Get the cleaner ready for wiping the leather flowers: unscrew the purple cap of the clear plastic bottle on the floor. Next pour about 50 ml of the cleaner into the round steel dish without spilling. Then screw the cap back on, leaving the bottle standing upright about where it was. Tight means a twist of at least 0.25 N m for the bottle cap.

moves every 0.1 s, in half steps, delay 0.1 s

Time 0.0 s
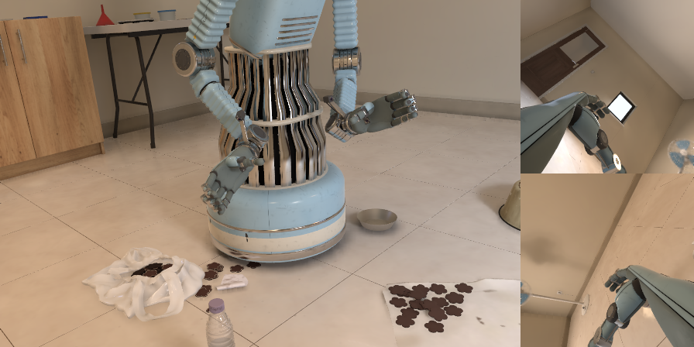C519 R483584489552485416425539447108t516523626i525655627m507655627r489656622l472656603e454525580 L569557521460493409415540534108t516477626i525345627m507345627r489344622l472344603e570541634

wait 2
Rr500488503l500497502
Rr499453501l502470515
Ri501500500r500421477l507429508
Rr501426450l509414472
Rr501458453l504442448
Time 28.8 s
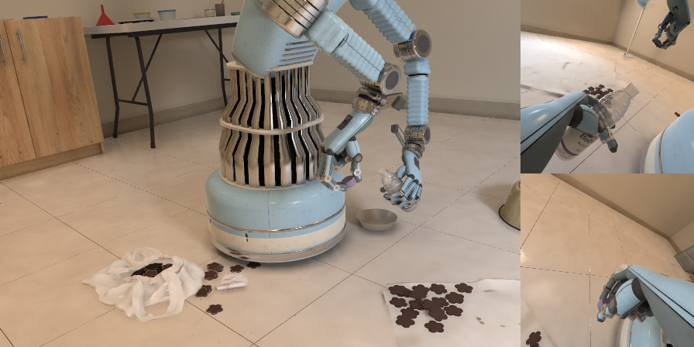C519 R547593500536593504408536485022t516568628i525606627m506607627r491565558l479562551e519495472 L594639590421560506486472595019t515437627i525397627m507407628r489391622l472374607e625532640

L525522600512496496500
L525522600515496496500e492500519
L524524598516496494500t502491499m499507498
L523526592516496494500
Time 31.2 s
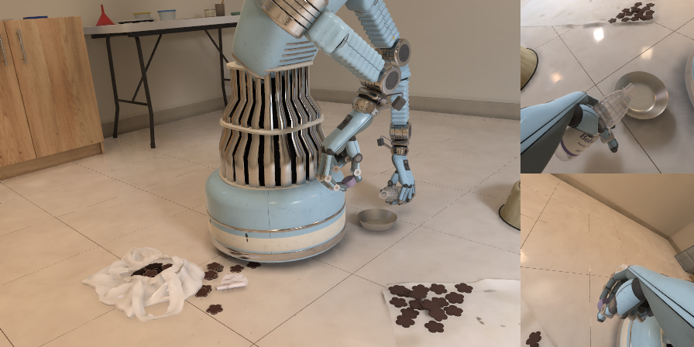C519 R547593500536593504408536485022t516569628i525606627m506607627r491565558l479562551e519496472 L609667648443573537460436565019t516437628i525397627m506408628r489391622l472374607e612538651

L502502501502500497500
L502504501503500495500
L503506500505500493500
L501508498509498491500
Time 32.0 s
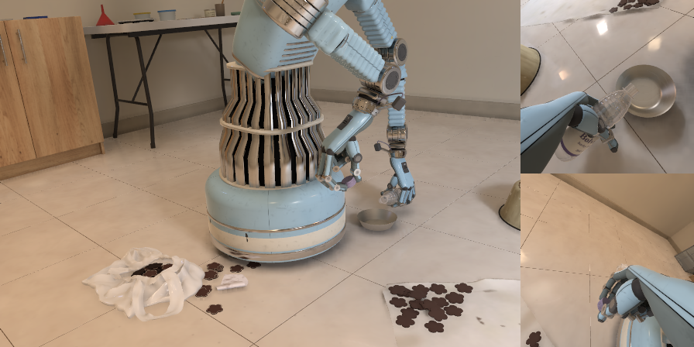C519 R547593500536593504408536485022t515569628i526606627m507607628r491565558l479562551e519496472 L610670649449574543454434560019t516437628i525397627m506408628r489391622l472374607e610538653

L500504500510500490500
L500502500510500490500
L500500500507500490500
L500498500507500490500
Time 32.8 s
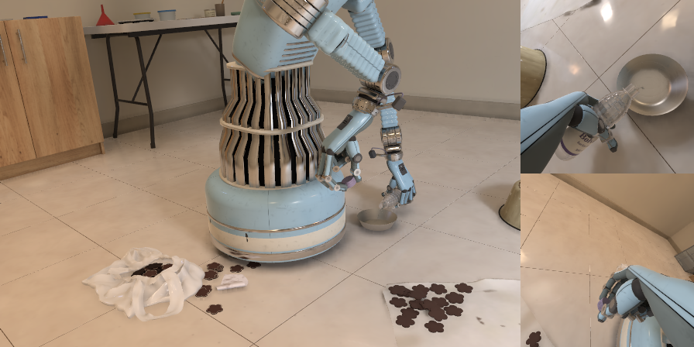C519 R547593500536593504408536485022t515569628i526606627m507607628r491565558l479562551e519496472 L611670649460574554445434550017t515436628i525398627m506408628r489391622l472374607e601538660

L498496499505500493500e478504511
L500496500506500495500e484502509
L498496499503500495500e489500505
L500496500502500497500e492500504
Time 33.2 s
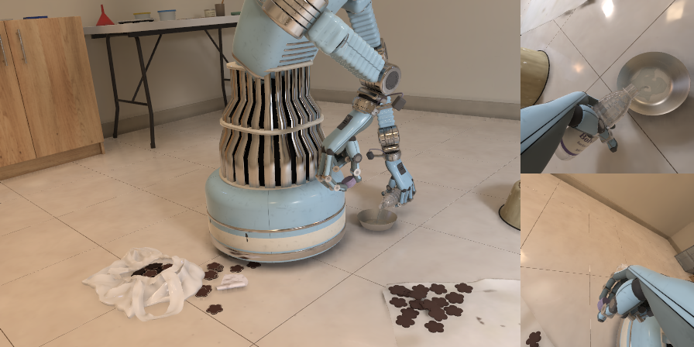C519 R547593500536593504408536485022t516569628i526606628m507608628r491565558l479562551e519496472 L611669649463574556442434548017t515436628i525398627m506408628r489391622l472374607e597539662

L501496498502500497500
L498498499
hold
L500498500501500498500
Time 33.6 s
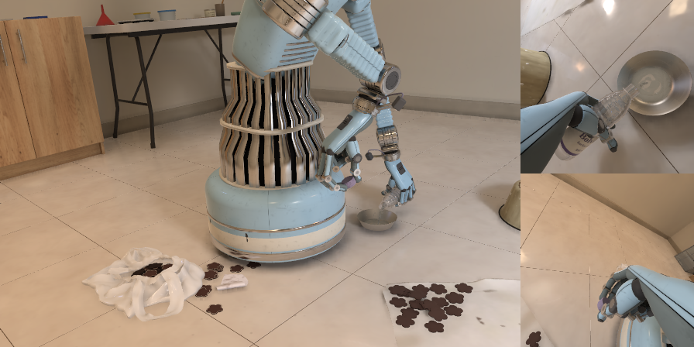C519 R547593500536593504408536485022t516569628i526607628m507608628r491565558l479562551e519496472 L611668649464574557441435547017t515436628i525398627m506408628r489391622l472374607e596539663

hold
hold
hold
hold
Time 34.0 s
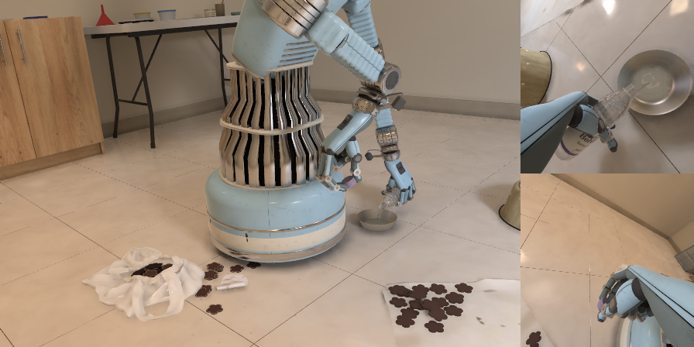C519 R547593500536593504408536485022t516569628i526607628m507608628r491565558l479562551e519496472 L611668649465573558440435546017t515436628i525398627m506408628r489391622l472374607e596539663

L498498499
hold
hold
hold
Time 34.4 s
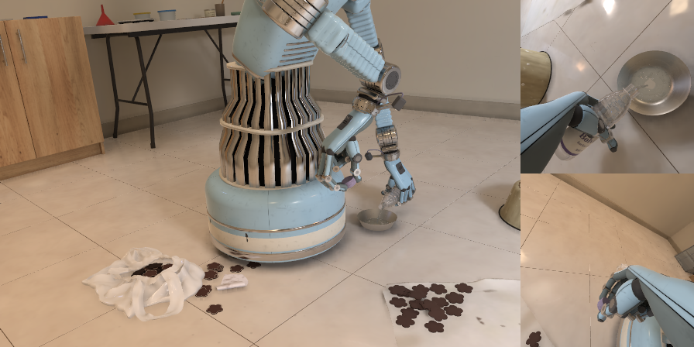C519 R547593500536593504408536485022t516569628i526607628m507608628r491565558l479562551e519496472 L611668649465574558440435546017t515436628i525398627m506408628r489391622l472374607e596539663

hold
hold
L500498500501500498500
hold
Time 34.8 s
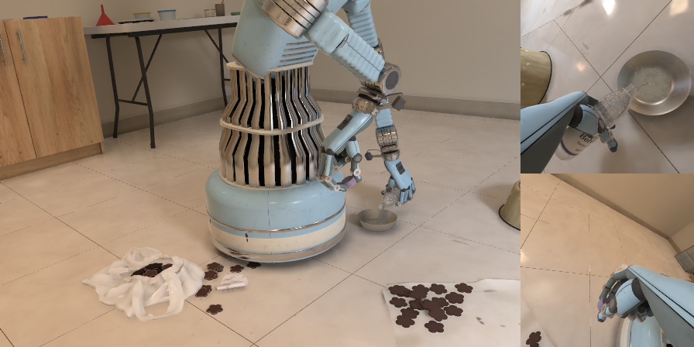C519 R547593500536593504408536485022t516569628i526607628m507608628r491565558l479562551e519496472 L611668649465573558440435546017t515436628i525398627m506408628r489391622l472374607e595539663

hold
hold
Rt504519494 L500500500
L500502500499500502500
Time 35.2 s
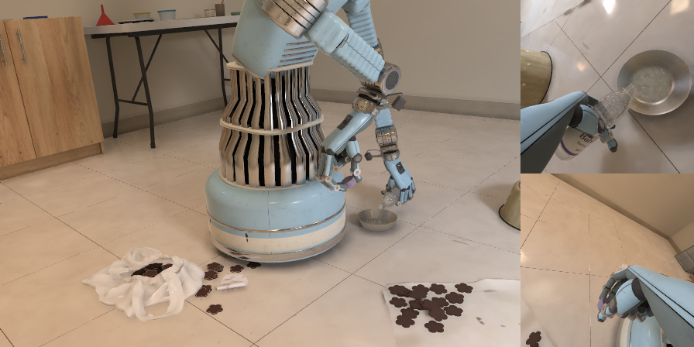C519 R547593500536593504408536485022t516569628i526607628m507608628r491565558l479562551e519496472 L611668649465573558440435546017t515436628i525398627m506408628r489391622l472374607e595539663

L500504500497500505500
L502506501493500507500
L502508501489500512500
L503508502489500512500
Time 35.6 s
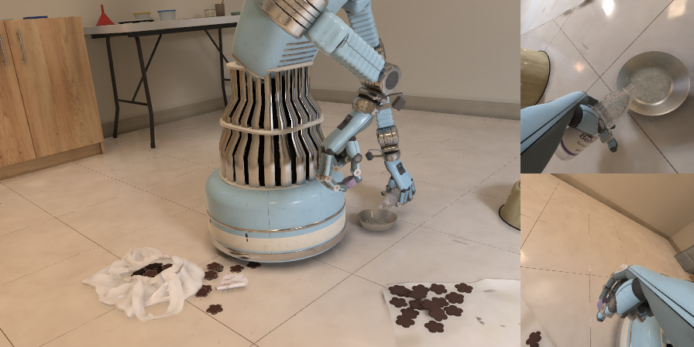C519 R547593500536593504408536485022t517569628i526607628m507607628r491565558l479562551e519496472 L611669649463574556442434548017t515436628i525398627m506408628r489391622l472374607e597539662

L503506502488500511500
L502504501489500509500
L504500501494500505500
L500500500497500505500
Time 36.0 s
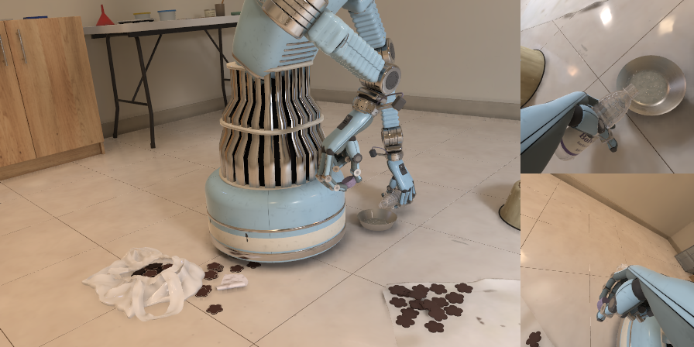C519 R547593500536593504408536485022t517569628i526607628m507607628r491565558l479562551e519496472 L611671649456575549448434554017t515436628i525398627m506408628r489391622l472374607e604538658

hold
L501498498
L500498500
hold
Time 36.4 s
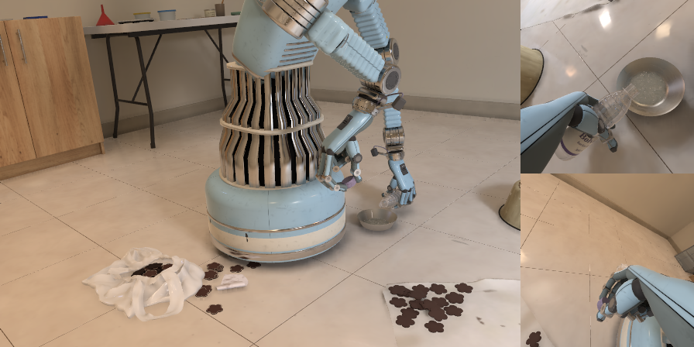C519 R547593500536593504408536485022t517569628i526607628m507607628r491565558l479562551e519496472 L611671649455575549449434555017t515436628i525398627m506408628r489391622l472374607e606538657

hold
hold
hold
hold
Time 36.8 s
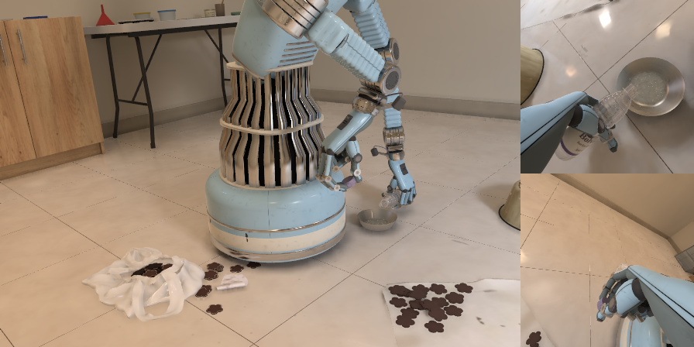C519 R547593500536593504408536485022t517569628i526607628m507607628r491565558l479562551e519496472 L611671649455575549449434555017t515436628i525398627m506408628r489391622l472374607e606538657

hold
hold
hold
Rt501519494i497489499
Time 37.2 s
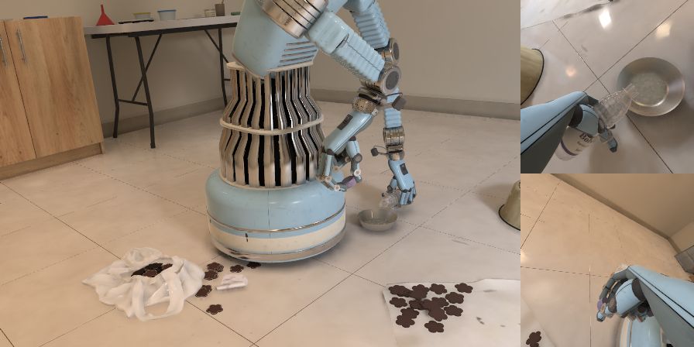C519 R547593500536593504408536485022t517569628i526607628m507607628r491565558l479562551e519496472 L611671649455575549449434555017t515436628i525398627m506408628r489391622l472374607e606538657

hold
hold
hold
hold
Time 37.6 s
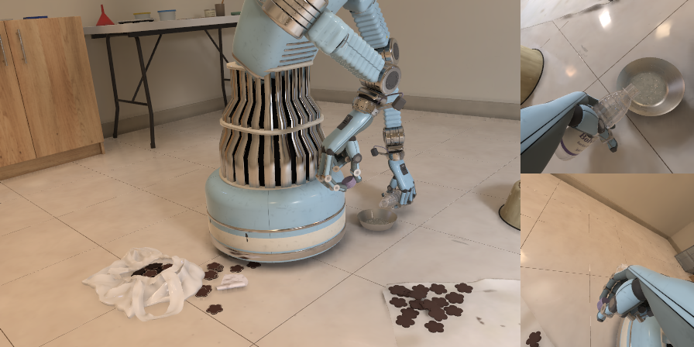C519 R547593500536593504408536485022t516569628i525607629m507608628r491565558l479562551e519496472 L611671649455575549449434555017t515436628i525398627m506408628r489391622l472374607e606538657

hold
hold
hold
hold
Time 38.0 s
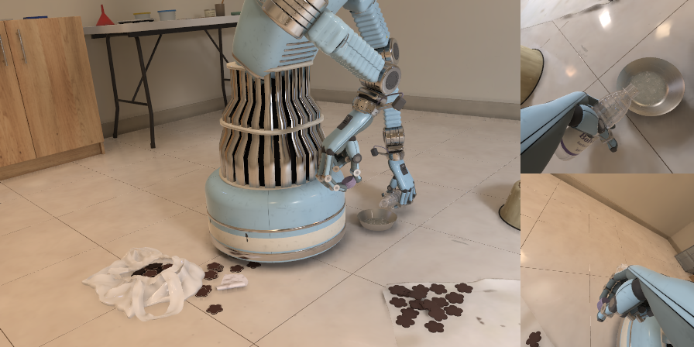C519 R547593500536593504408536485022t516569628i525607629m507608628r491565558l479562551e519496472 L611671649455575549449434555017t515436628i525398627m506408628r489391622l472374607e606538657

hold
hold
hold
hold
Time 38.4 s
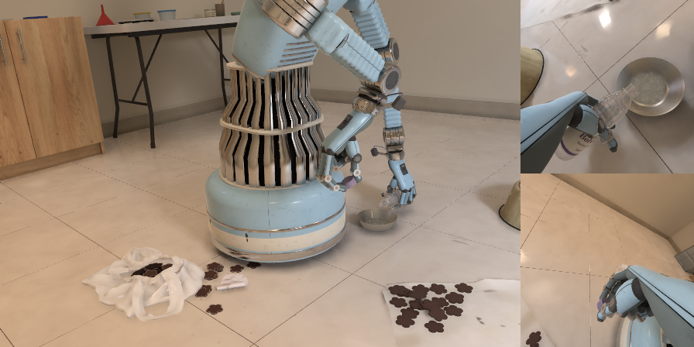C519 R547593500536593504408536485022t516569628i525607629m507608628r491565558l479562551e519496472 L611671649455575549449434555017t515436628i525398627m506408628r489391622l472374607e606538657

hold
hold
hold
hold
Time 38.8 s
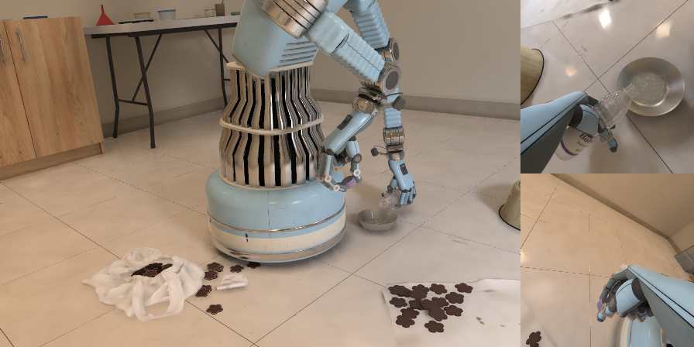C519 R547593500536593504408536485022t516569628i525607629m507608628r491565558l479562551e519496472 L611671649455575549449434555017t515436628i525398627m506408628r489391622l472374607e606538657

hold
hold
hold
hold
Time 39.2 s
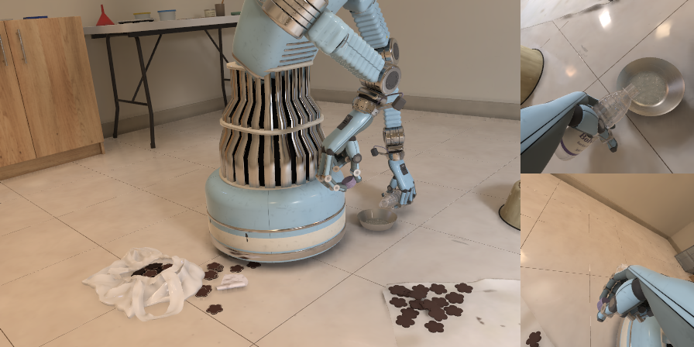C519 R547593500536593504408536485022t516569628i525607629m507608628r491565558l479562551e519496472 L611671649455575549449434555017t515436628i525398627m506408628r489391622l472374607e606538657

hold
hold
hold
hold
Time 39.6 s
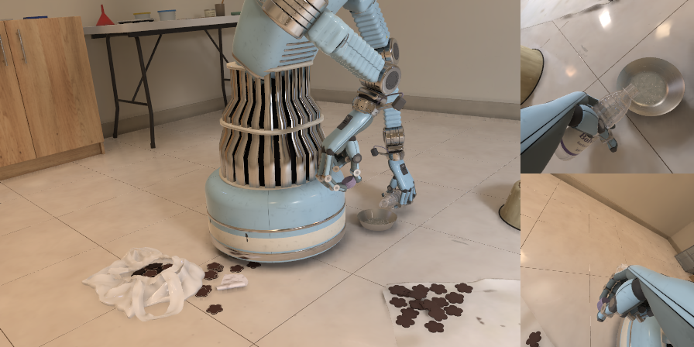C519 R547593500536593504408536485022t516569628i525607629m507608628r491565558l479562551e519496472 L611671649455575549449434555017t515436628i525398627m506408628r489391622l472374607e606538657

hold
hold
hold
hold
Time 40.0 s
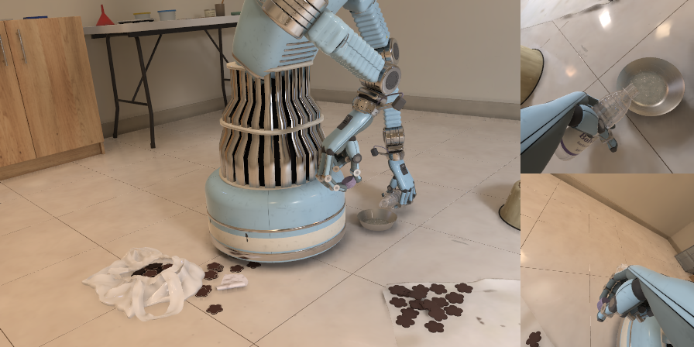C519 R547593500536593504408536485022t516569628i525607629m507608628r491565558l479562551e519496472 L611671649455575549449434555017t515436628i525398627m506408628r489391622l472374607e606538657

hold
hold
hold
hold
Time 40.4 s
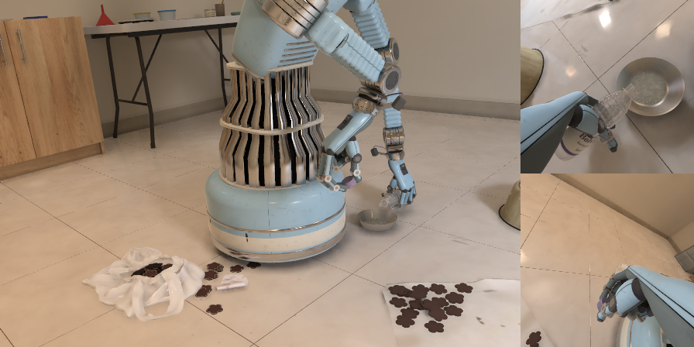C519 R547593500536593504408536485022t516569628i525607629m507608628r491565558l479562551e519496472 L611671649455575549449434555017t515436628i525398627m506408628r489391622l472374607e606538657

Rt500518494m499489498
hold
hold
hold
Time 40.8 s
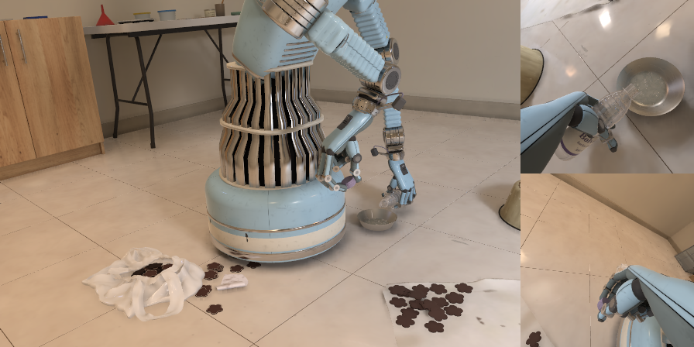C519 R547593500536593504408536485022t515570628i525607629m506608629r491565558l479562551e519496472 L611671649455575549449434555017t515436628i525398627m506408628r489391622l472374607e606538657

hold
hold
hold
hold
